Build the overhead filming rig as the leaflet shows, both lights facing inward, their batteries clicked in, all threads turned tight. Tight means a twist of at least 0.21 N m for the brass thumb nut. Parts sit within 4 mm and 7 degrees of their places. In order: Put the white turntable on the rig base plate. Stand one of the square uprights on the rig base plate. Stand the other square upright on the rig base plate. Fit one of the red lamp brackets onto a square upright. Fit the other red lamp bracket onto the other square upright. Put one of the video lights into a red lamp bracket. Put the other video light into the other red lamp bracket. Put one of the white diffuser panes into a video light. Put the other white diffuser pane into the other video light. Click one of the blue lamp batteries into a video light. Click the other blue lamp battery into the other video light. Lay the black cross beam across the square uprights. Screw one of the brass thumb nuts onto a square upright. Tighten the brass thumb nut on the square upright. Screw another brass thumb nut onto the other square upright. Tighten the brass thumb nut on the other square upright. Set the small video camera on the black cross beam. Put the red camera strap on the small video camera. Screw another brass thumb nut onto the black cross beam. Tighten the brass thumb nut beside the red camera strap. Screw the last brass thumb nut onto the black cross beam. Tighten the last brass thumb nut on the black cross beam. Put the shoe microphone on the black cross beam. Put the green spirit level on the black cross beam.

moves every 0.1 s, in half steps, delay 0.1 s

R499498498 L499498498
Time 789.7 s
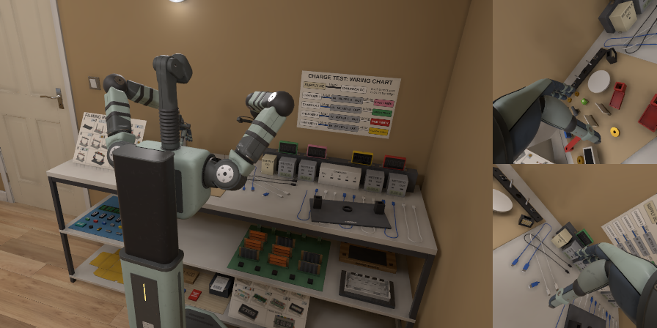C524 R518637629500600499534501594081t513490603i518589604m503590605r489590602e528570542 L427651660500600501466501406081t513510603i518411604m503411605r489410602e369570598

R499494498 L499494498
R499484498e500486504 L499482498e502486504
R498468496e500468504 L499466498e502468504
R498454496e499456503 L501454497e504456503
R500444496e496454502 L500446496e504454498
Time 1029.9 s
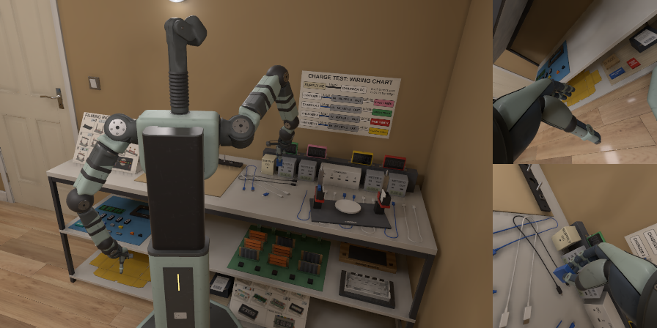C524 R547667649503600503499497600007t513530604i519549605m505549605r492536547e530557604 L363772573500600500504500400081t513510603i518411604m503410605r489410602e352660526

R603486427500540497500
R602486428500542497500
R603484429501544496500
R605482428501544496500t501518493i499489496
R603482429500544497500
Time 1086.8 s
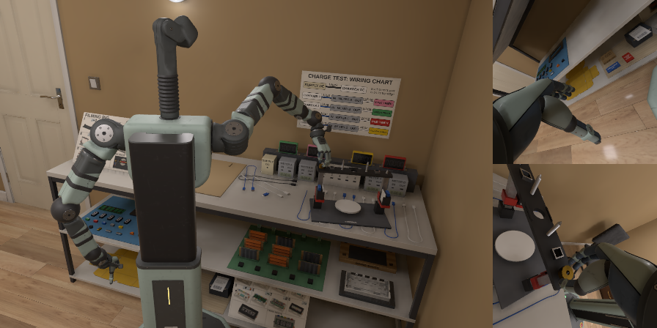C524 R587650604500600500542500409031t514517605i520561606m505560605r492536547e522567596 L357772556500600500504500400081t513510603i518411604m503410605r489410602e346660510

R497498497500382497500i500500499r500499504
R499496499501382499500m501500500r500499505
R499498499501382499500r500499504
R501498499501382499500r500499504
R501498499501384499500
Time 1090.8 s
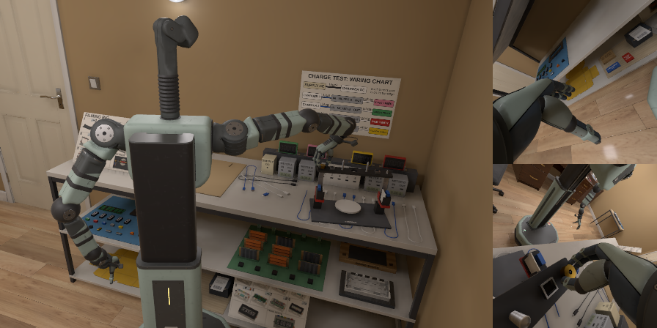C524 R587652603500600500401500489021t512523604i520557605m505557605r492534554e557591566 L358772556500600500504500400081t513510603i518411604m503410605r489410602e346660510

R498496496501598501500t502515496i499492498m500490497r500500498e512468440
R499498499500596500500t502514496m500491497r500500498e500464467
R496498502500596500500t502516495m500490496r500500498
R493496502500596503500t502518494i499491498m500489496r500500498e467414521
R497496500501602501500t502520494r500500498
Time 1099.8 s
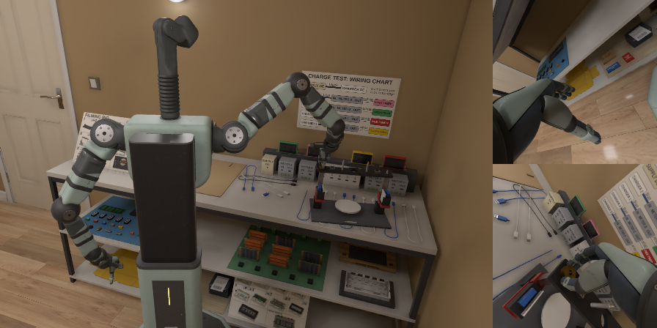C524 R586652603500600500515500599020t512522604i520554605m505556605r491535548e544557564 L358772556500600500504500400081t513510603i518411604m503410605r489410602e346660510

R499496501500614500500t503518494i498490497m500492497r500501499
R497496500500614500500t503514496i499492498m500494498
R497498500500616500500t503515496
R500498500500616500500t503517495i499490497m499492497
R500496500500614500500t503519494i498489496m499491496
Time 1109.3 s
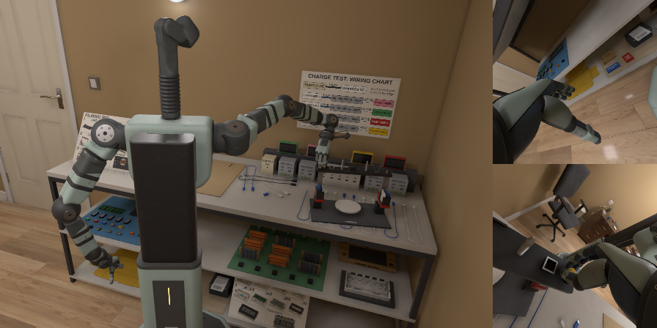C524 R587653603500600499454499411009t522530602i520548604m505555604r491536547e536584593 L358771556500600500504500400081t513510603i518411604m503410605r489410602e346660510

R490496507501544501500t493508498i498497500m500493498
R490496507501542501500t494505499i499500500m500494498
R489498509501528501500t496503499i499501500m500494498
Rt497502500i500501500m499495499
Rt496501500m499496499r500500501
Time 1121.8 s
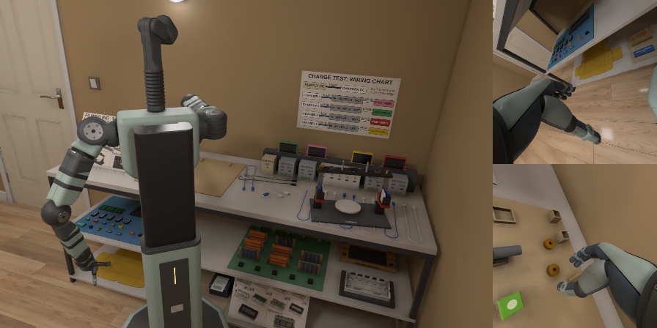C524 R428693721500600500482500598041t512512604i520566606m505567605r491534555e437597642 L338772552500600500535500406081t513510603i518411604m503410605r489410602e341660504

R492524502
R500514500
hold
hold
hold
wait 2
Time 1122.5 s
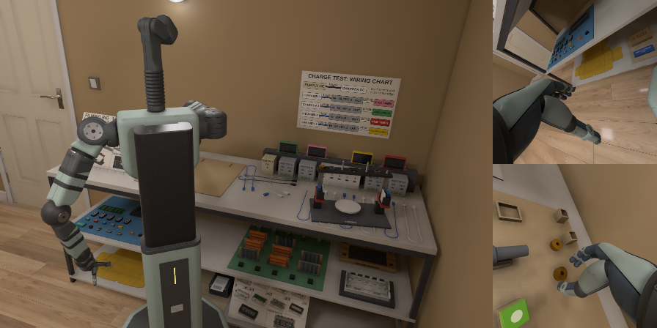C524 R426698722500600500480500598041t512512604i520566606m505567605r491534555e439605643 L338772552500600500535500406081t513510603i518411604m503410605r489410602e341660504

R504498500
hold
hold
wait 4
R500512500
R498526501503500501500
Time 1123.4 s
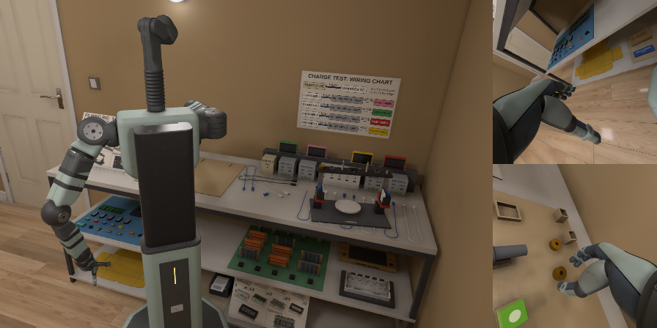C524 R426698722500600500480500598041t512512604i520566606m505567605r491534555e439605643 L338772552500600500535500406081t513510603i518411604m503410605r489410602e341660504

R500532500
R502524499
R503514498500502500500
R501504497
hold
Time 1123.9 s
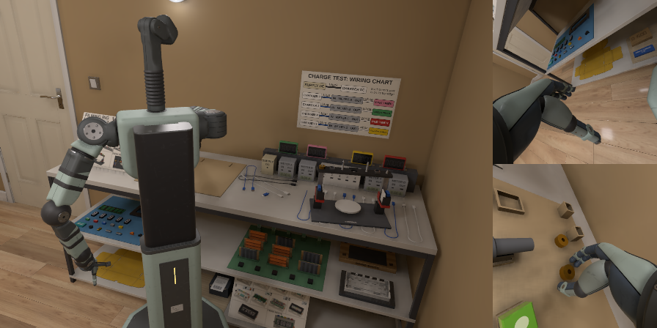C524 R426704722500600500480500598041t512512604i520566606m505567605r491534555e441611643 L338772552500600500535500406081t513510603i518411604m503410605r489410602e341660504

hold
Rt500502500i500498500m500499500
Rt500506500i500495500m500495500
Rt500509500i500491500m500492500
Rt500511500i500492500m500490500
Rt500504500i500494500m500495500
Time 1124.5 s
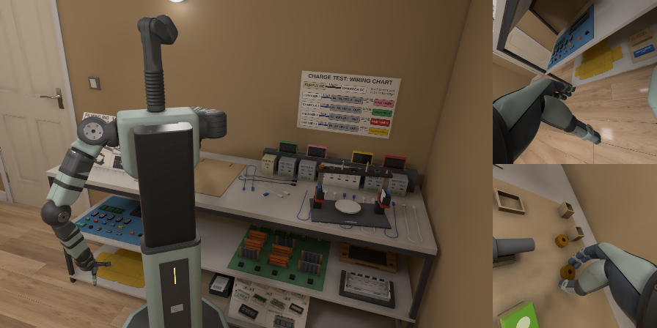C524 R426704722500600501480499598028t512519604i520559606m505560605r491534555e441612643 L338772552500600500535500406081t513510603i518411604m503410605r489410602e341660504

Rt500503500i500497500m500495500
Rt500504499i500497499m500498499
Rt501512497i499494498m500495498r500500498
Rt502520494i499490497m500492497
Rt502521493i499490497m500491497r500500497
Rt502521493i498489497m499490496
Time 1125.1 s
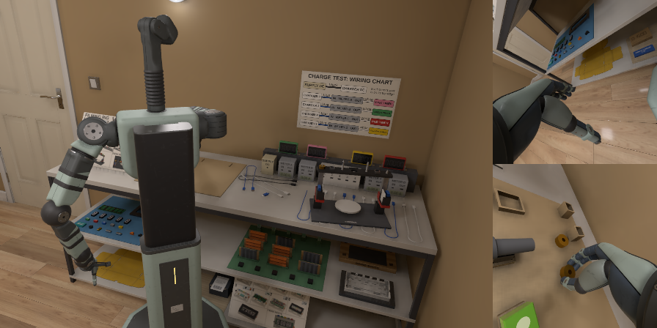C524 R426704722500600501480499598021t512523604i520556605m505556605r491534554e441612643 L338772552500600500535500406081t513510603i518411604m503410605r489410602e341660504

Ri498488497r500500498
Rr500500498
Rr500500498
hold
R503494498r500501498
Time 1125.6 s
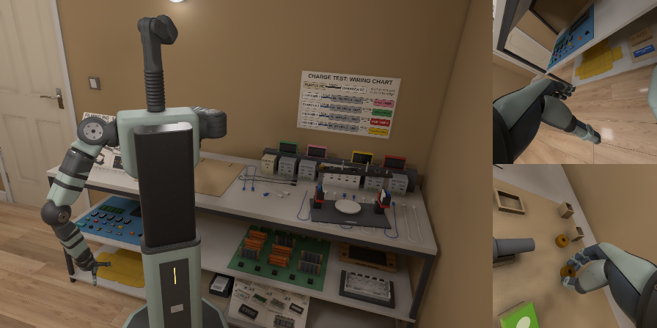C524 R426704722500600501480499598020t512523604i520556606m504556605r491534550e441612643 L338772552500600500535500406081t513510603i518411604m503410605r489410602e341660504

R502478495
R501460486
R507444459r500501498e456422488
R516436434e449402474
R527432416e469388474
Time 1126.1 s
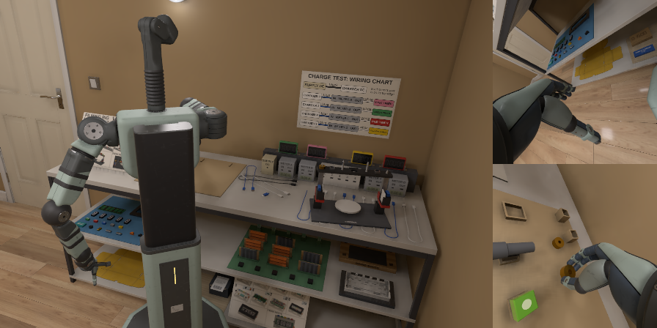C524 R427695717500600501480499598020t512523604i520555606m504556605r491536548e436601642 L338772552500600500535500406081t513510603i518411604m503410605r489410602e342660504

R529436408500500500500e503384480
R525448422e520404487
R518464446e516436487
R511480471e505470493
Re501490497
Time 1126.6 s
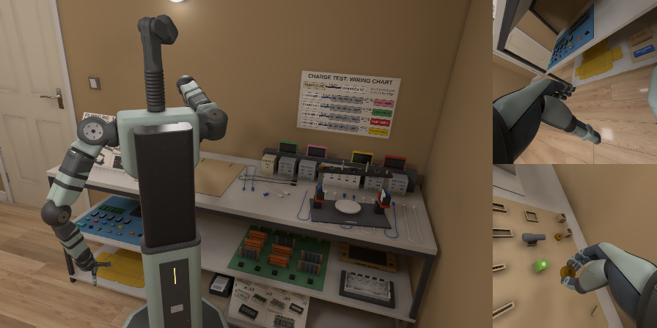C524 R433682699500600501481499598020t512523604i520555606m504556605r491536547e434576636 L338772552500600500535500406081t513510603i518411604m503410605r489410602e341660504

hold
hold
hold
hold
B498498498
B491491493
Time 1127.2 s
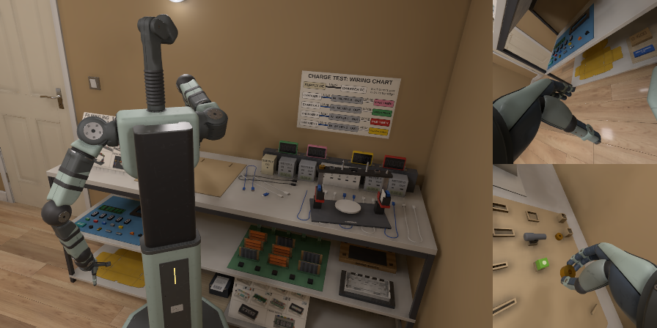C524 R433681698500600501480499598020t512523604i520555606m504556605r491536547e434574636 L338772552500600500535500406081t513510603i518411604m503410605r489410602e342660504

B480480486
B470470479
B463463473
B459459470
B458458470
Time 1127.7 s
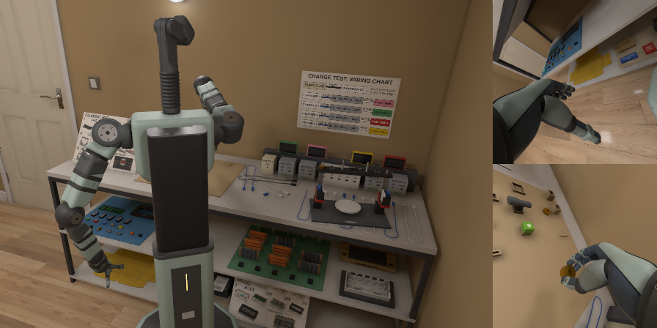C524 R462681688500600501488499599020t512523604i520555606m504556605r491536547e455574628 L356772550500600500528500404081t513510603i518411604m503410605r489410602e354659502

B461461472
B467467476
B476476482
B486486489
B494492494
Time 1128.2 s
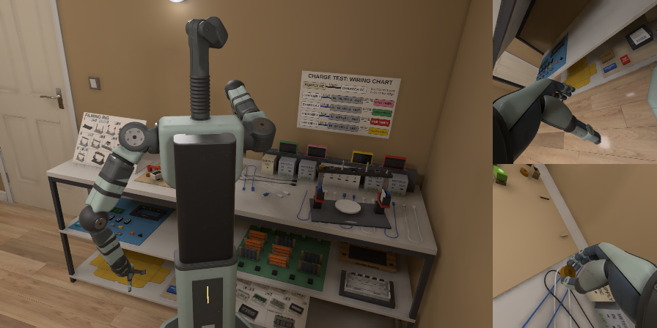C524 R497681674499600501496499600020t512523604i520555606m504556605r491536547e487575613 L380771545500600500519501402081t513510603i518411604m503410605r489410602e375660497

B497488493
B494475487
B490460479
B486449474
B484443470
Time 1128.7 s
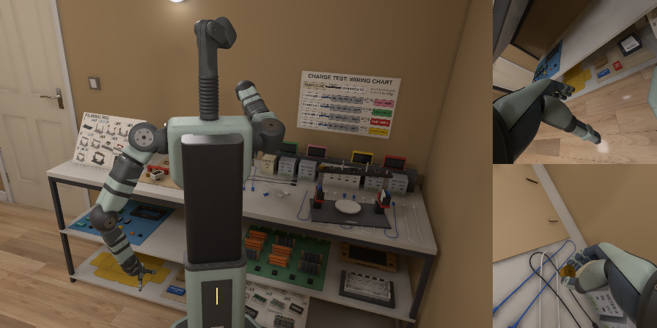C524 R516681671501600501501499600020t512523604i520555606m504556605r491536547e502575610 L393772548501600500515500401081t513510603i518411604m503410605r489410602e385660499

B484443470
Ri498488496m501491497 B485447472
B488454476
B491465481
B495480488
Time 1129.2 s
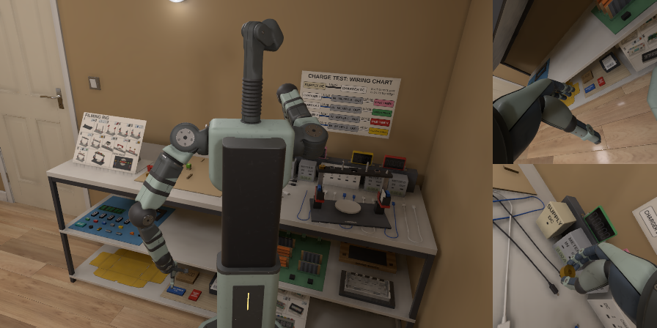C524 R561681662500600501511499599020t512523604i520555605m506556605r491536547e541574603 L426772552500600500505500400081t513510603i518411604m503410605r489410602e413660505

hold
hold
hold
hold
hold
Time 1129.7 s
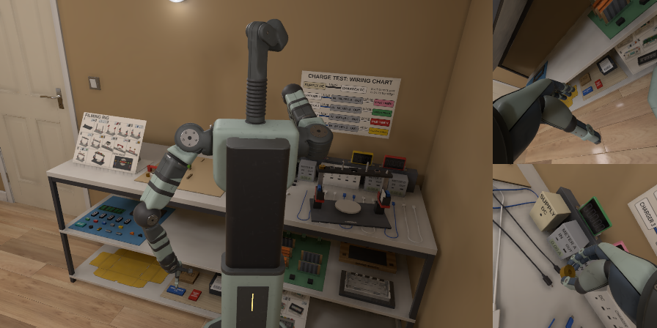C524 R564681661500600501512499599020t512523604i520555605m506556605r491536547e547575601 L429772552501600500503500400081t513510603i518411604m503410605r489410602e418660506

hold
hold
hold
hold
hold
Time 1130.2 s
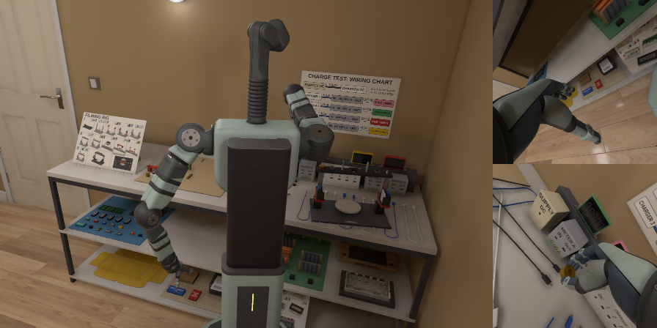C524 R565681660500600501513499599020t512523604i520555605m506556605r491536547e548574601 L429772552500600500503500400081t513510603i518411604m503410605r489410602e418660505

hold
Re520494502
Re544488502
Rt504521493e558488502
Re562490500
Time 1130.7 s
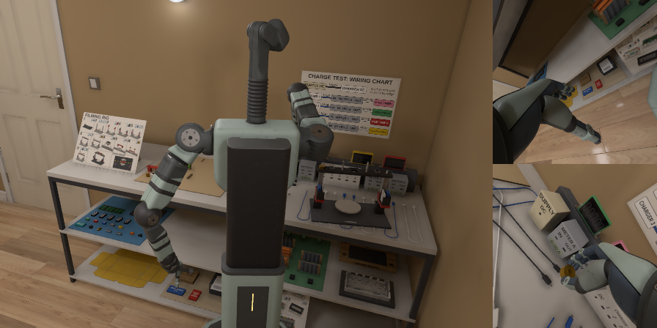C524 R565682660500600501512499599020t512523604i520555605m506556605r491536547e552573601 L429772552501600500503500400081t513510603i518411604m503410605r489410602e418660505

Re562494500
R508490491500498500500e556488495
R522478479500494500500
R543462461500486500500
R565448443500478500500
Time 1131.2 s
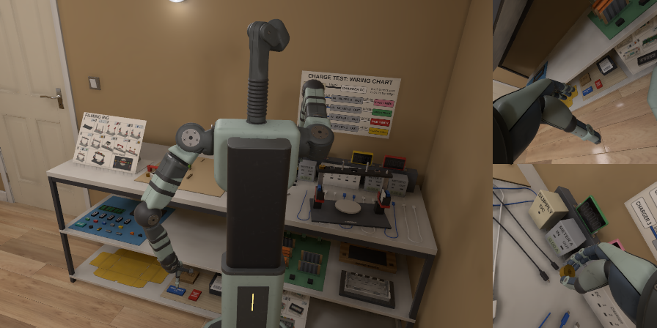C524 R568679658500600501509499600020t514523604i520555605m506556605r491536547e566569600 L429772552500600500503500400081t513510603i518411604m503410605r489410602e418660505

R582440431501472501500
R590440428501468501500
R594444429500464500500
R596448430500460500500
R596450430500458500500
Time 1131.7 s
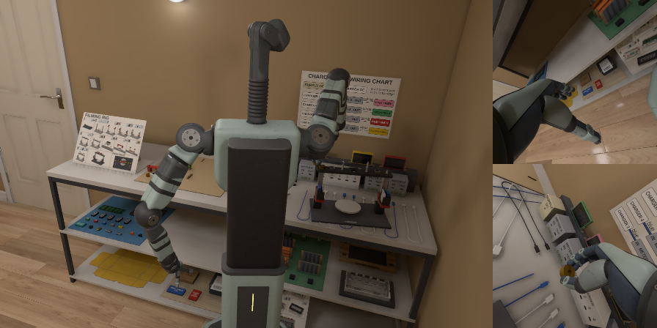C524 R590664640500600501481499598020t514523604i520555605m506556605r491536547e586556586 L429772552500600500503500400081t513510603i518411604m503410605r489410602e418660505

R599452430500454500500
R602454433499450499500
R602458433499446499500
R603460434500442500500t501521493
R603462434500438500500
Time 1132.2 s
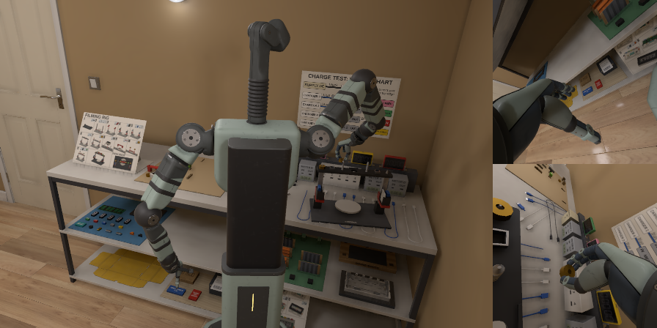C524 R617652623499600501440498580020t514523604i520555605m506556605r491536547e605554570 L429772552500600500503500400081t513510603i518411604m503410605r489410602e418660505

R600466434499436499500
R593470436499432499500
R582474442499430499500
R574478448499432499500
R564482453499434499500e540580474
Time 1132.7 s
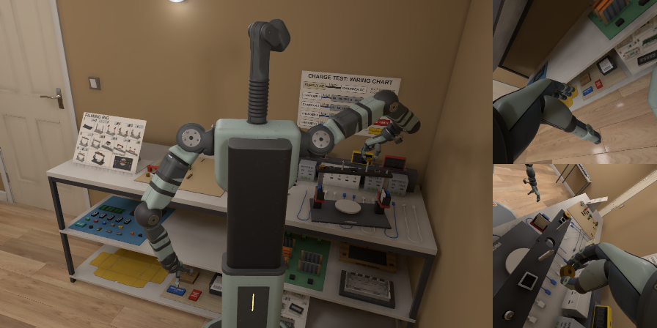C524 R641644607498600500405498531020t513523604i520555605m506556605r491536547e623569559 L429772552500600500503500400081t513510603i518411604m503410605r489410602e418660505

R555486455499434499500
R541490461499432499500
R532498467499436499500e494522530
R523504475499448499500e490504529
R513508480499464499500e492500520
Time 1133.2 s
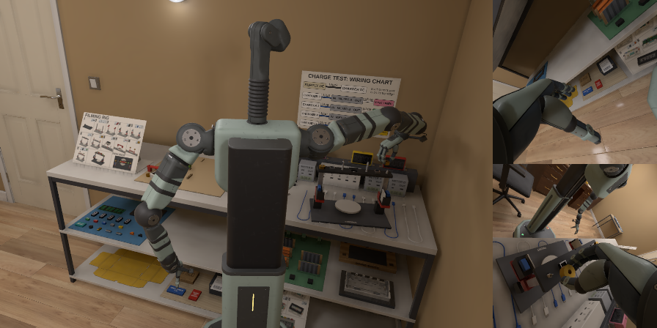C524 R654643596498600499404498472020t513523604i520555605m506556605r491536547e629584558 L429772552500600500503500400081t513510603i518411604m503410605r489410602e418660506

R506514484500480500500e496502510
R502518491e498504509
R500514497
R499506499
hold
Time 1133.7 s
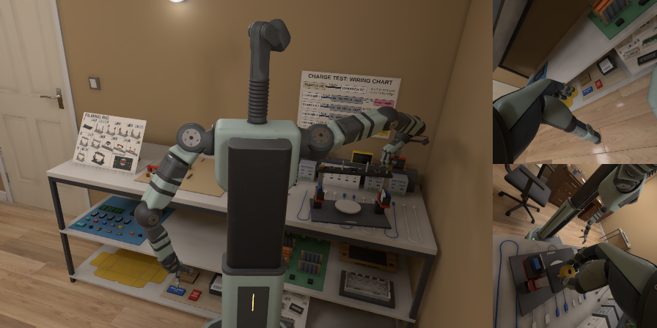C524 R656647594498600499408498460020t513523604i520555605m506556605r491536547e628585561 L429772552500600500503500400081t513510603i518411604m503410605r489410602e418660505

hold
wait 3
R496498499
R494498497
hold
hold
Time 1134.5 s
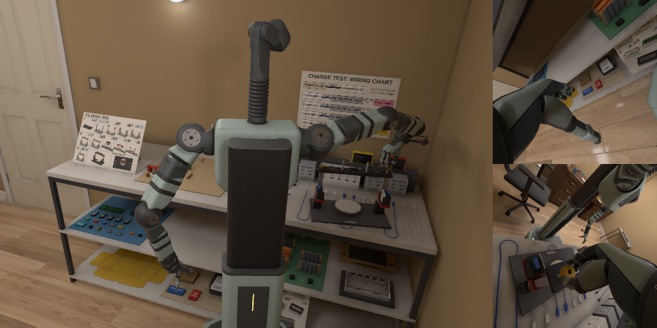C524 R656647594499600499408498461020t513523604i520555605m506556605r491536547e628584561 L429772552500600500503500400081t513510603i518411604m503410605r489410602e418660506

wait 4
R499504499
R500512500
R500514500
R499512499
R497510497
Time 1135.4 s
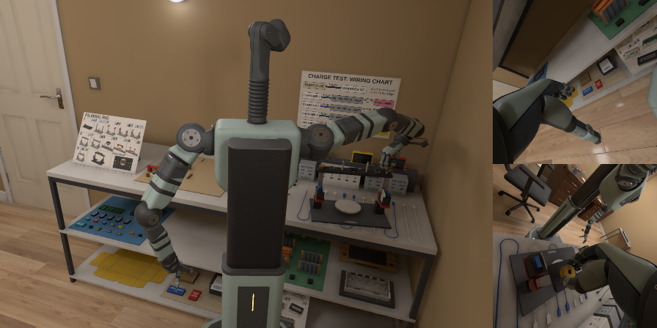C524 R656649594499600498408498461020t513523604i520555605m506556605r491536547e628586561 L429772552500600500503500400081t513510603i518411604m503410605r489410602e418660506

R497510497
R497506497
hold
hold
Rt504521493
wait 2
R498500496501516499500
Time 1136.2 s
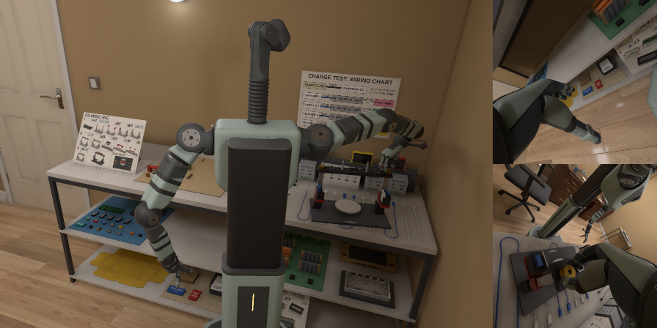C524 R656651594499600499408498461020t513523604i520555605m506556605r491536547e627587562 L429772552500600500503500400081t513510603i518411604m503410605r489410602e418660506

R498500496503536497500
R498498496503568497500
R500498497501598499500
R499498499500614500500
R497500497501616501500
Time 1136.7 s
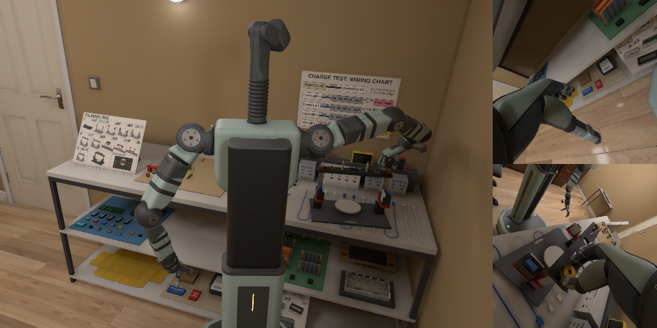C524 R656651594501600500401501516020t513523604i520555605m506556605r491536547e630583553 L429772552500600500503500400081t513510603i518411604m503410605r489410602e418660506

R497500497501616501500e476422481
R497500497500618500500e461420519
R499500499501618501500e446426553
R500498500501616501500
R500498500501616501500e437432543
